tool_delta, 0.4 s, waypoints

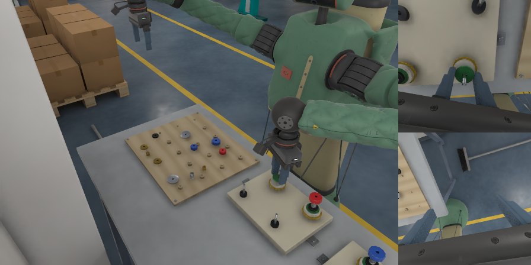R -238 406 1178, 0 100 0, -51 0 86, 110. L 212 613 622, 0 100 0, -27 0 96, 33. Camera 1497, -2 59 81, 100 3 0

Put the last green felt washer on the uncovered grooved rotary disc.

R500500500500500500500 L500500510500500500496
